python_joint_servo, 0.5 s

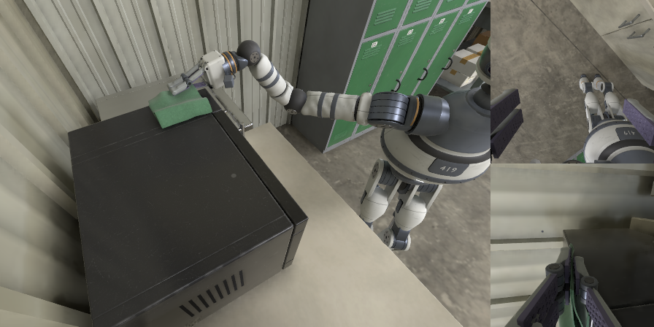R joints 149 113 104 85 -121 -63 86, 205 -801 280, 72 -68 -16, -12 11 -99, 2. L joints 170 29 46 79 -35 -105 33, 338 221 272, 0 0 -100, 0 -100 0, 120. Torso joints 436. Camera 702 -455 662, -60 -20 -77, -28 96 -3
right.servo_j([2.594, 1.966, 1.814, 1.491, -2.105, -1.108, 1.495])
right.gripper.move(0.002)
left.servo_j([2.959, 0.509, 0.805, 1.375, -0.619, -1.826, 0.571])
left.gripper.move(0.120)
torso.move(0.436)

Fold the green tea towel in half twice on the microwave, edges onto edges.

right.servo_j([2.531, 1.823, 1.955, 1.420, -2.151, -1.228, 1.205])
right.gripper.move(0.000)
